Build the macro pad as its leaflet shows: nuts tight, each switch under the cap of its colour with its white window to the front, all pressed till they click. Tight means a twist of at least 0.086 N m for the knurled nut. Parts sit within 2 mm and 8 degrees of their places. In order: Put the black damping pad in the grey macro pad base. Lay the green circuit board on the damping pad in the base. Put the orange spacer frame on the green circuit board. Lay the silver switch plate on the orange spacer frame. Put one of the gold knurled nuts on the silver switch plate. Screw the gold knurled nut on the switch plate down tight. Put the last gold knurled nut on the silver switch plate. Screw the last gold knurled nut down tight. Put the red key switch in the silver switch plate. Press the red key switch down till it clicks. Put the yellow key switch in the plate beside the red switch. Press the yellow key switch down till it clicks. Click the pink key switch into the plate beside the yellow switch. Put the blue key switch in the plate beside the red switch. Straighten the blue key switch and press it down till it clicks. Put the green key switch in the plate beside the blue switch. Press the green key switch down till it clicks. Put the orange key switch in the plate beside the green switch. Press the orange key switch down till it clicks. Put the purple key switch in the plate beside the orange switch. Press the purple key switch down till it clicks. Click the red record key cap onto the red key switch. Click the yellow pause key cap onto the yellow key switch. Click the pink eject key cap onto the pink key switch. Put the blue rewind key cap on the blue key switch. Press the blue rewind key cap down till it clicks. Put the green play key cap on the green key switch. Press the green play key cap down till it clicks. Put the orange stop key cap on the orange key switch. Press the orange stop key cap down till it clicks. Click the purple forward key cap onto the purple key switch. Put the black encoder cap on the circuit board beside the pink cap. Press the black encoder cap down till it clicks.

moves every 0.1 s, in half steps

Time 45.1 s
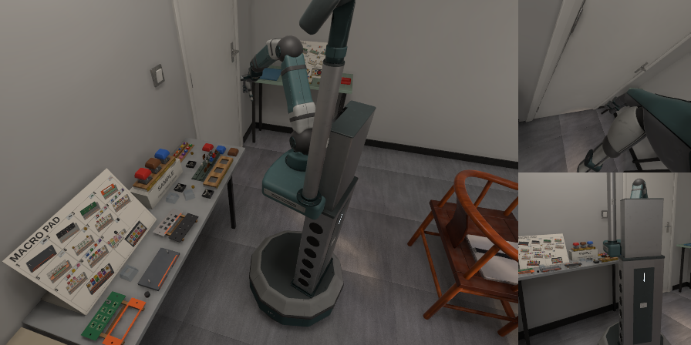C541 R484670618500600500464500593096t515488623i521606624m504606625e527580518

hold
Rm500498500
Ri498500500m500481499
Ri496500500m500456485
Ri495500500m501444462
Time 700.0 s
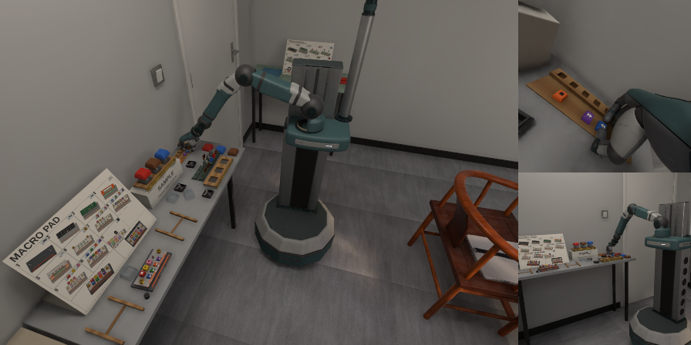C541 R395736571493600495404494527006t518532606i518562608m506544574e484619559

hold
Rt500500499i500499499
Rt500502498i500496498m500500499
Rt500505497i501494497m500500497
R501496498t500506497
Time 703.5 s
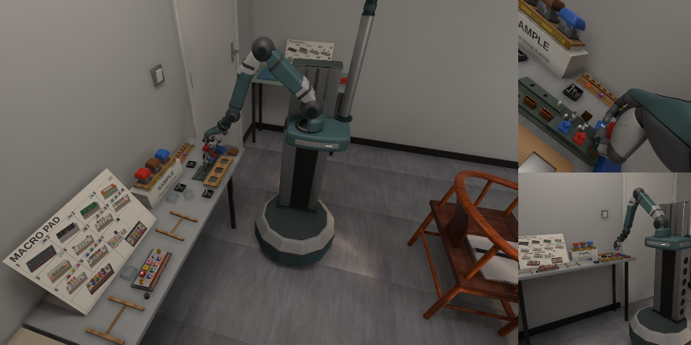C541 R434719558492599492404495526004t518533607i518560608m506545563e503589553

B512500501
B519500501
B526500500
B532500500
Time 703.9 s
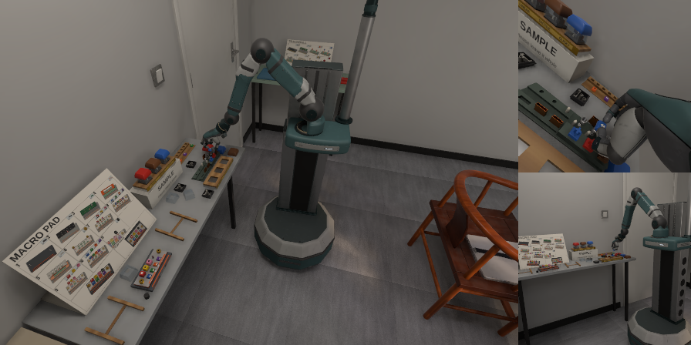C541 R433719551492599492404495526004t518533607i518560608m506545563e502589546

B538500500
B544500501
B550500501
Rt500508495i501493497 B555500502
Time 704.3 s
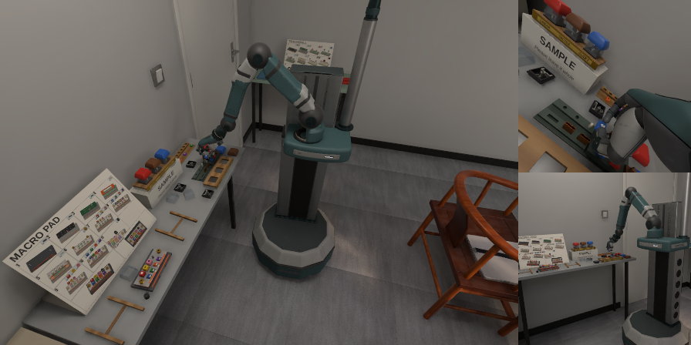C541 R429719533492599492404495526004t518533607i518560608m506545563e499589528

B559500502
B563500502
B566500502
B570500502
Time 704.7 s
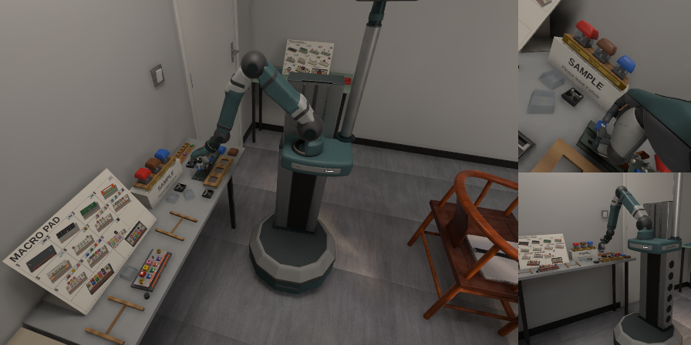C541 R424719507492599492403495525004t518533606i518560608m506545563e494589503

B573500502
B574500502
B575500502
B577500502
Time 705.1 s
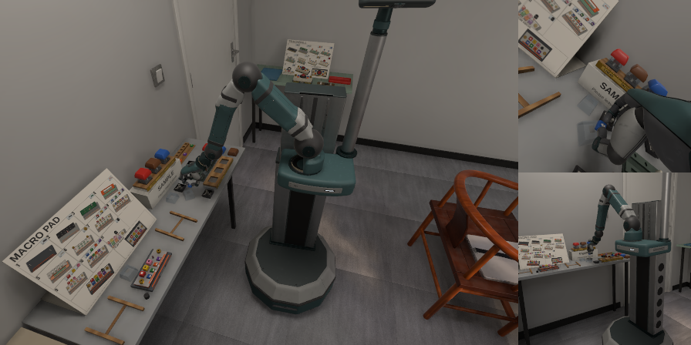C541 R419719477492599492403495525004t518533606i518560608m506545563e488589473

B578500502
B577500502
B576500502
B575500502
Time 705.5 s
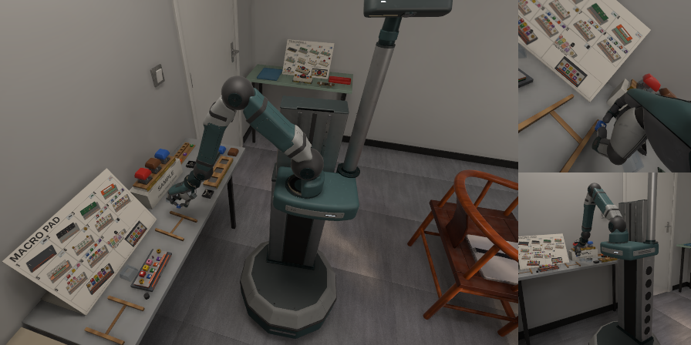C541 R413719445492599492403495524004t518533606i518560608m506545563e483589441

B572500502
B569500502
B567500502
B563500501
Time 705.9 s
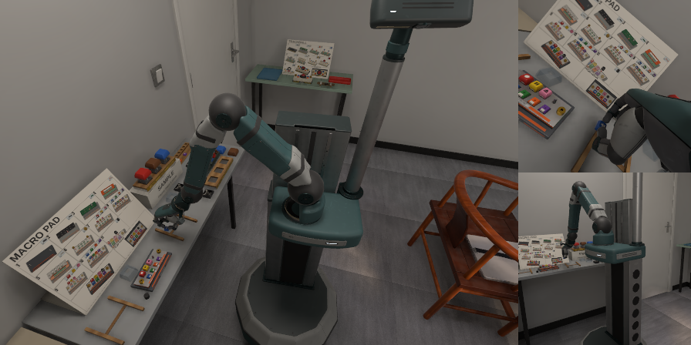C541 R408719415492599492403495524004t518533606i518560608m506545563e478589412

B558500501
B553500501
B549500501
B544500501
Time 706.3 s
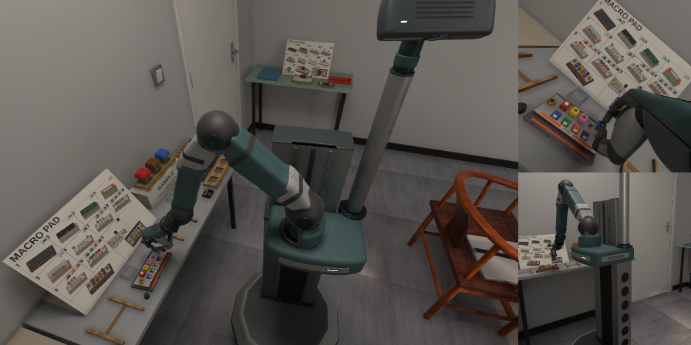C541 R404719392492599492403495523004t518533606i518560608m506545563e474589389

B538500501
B531500501
B525500501
B518500501
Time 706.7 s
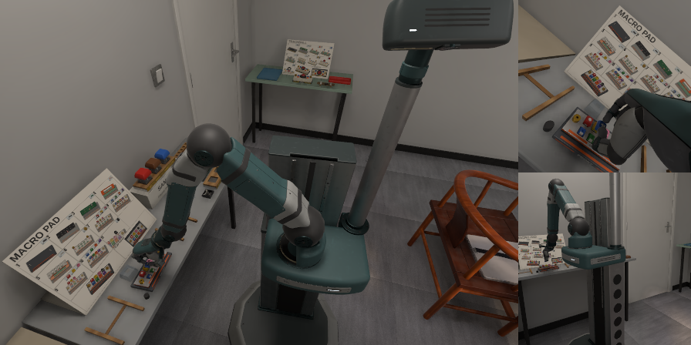C541 R402719379493599492403495523004t518533606i518560608m506545563e471589375

B512500500
hold
hold
hold
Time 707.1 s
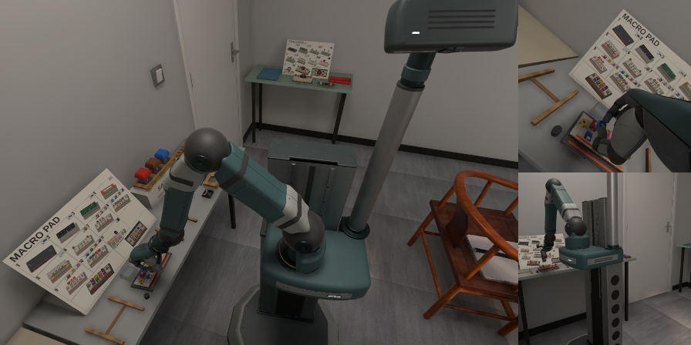C541 R401719375493599492403495523004t518533606i518560608m506545563e471589372

R499518502t500507497
R499534502
R497542503
R499536502
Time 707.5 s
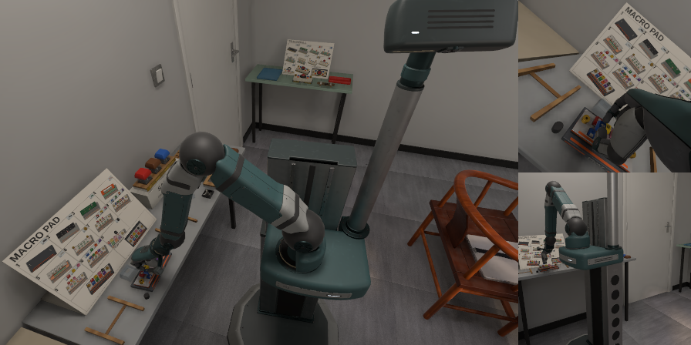C541 R401724376493599492403495523004t518533606i518560608m506545563e467593373

R502522501
hold
hold
hold
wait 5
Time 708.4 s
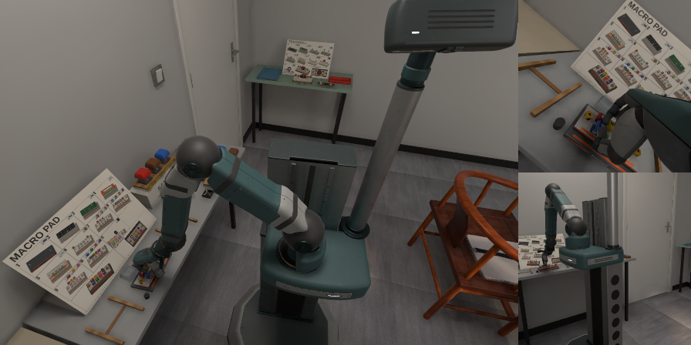C541 R401728376493599492403495523004t518533606i518560608m506545563e465595373

R500500497499502502500
R500500497497502500500
hold
hold
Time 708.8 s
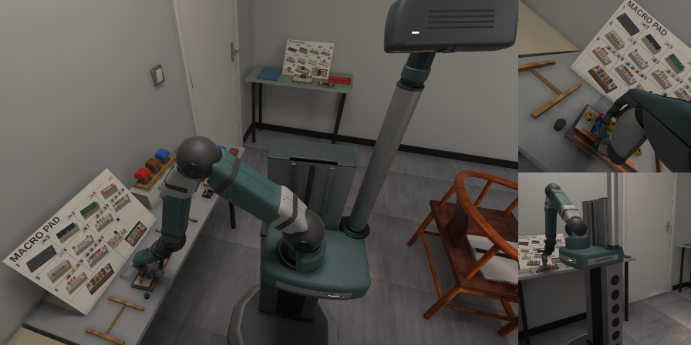C541 R401728376492599491403495524004t518533606i518560608m506545563e465595373

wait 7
R501506498
R500510497
R500508497
hold
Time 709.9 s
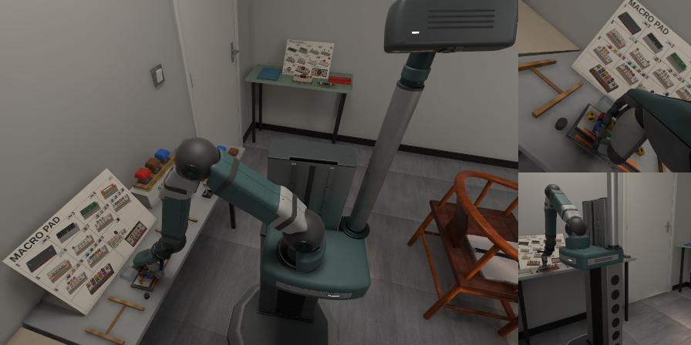C541 R401729375492599491403495524004t518533607i518560608m506545563e464596373

hold
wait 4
Rt500504498i501496498
Rt501500500i500499500
Rt500498500i500502500
